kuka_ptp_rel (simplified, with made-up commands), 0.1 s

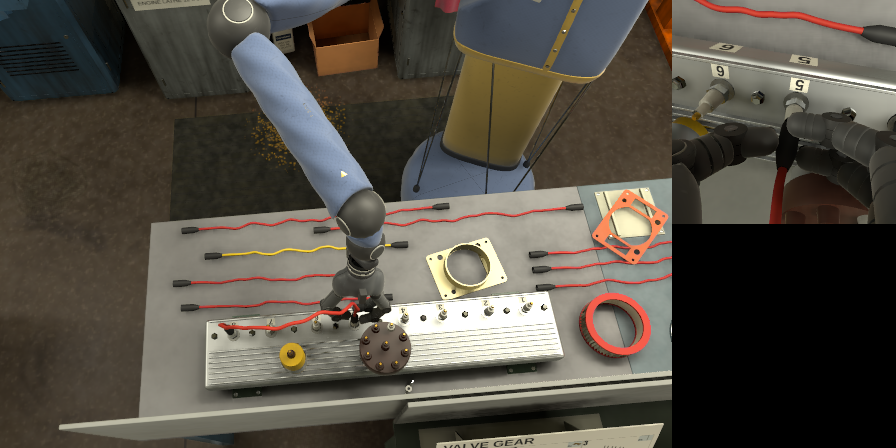R joints 94 38 -106 97 -65 -15 29, 897 -197 123, 34 1 -94, -46 88 -15, 10, tips 0 -16 158, 15 12 160, -15 21 160. Torso joints 762. Base. Camera 1197 -87 1350, -38 -17 -91, -35 94 -3

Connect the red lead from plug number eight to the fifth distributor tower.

GRIP(5.0)
SET_index({index_x 0.0, index_y -1.4, index_z 0.0})
